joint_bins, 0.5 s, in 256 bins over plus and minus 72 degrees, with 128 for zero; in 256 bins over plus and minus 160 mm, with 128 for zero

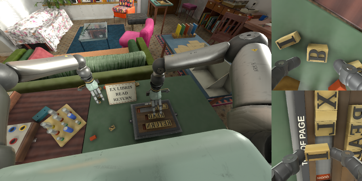R joints 99 37 -118 116 -69 3 -17, 418 -183 86, -12 -1 -99, -99 -6 13, 33, tips 0 -25 145, 23 92 137, 0 25 147, -23 92 137. L joints 93 32 -117 78 -66 9 -19, 591 244 55, -3 -1 -100, 91 41 -3, 49, tips 0 35 145, 23 -103 129, 0 -32 147, -23 -102 129. Torso joints 784. Base. Head -9 54. Camera 128 -11 681, 57 -9 -81, -15 -99 0

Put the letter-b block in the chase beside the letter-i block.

126 130 128 132 128 126 135 36 128 128 128 128 128 128 128 128 128 128 128 128 128 128 128 128 128 128 128 98 128 128 128 128 128 128 128 128 128 128 128 128 128 128 128 128 128 128
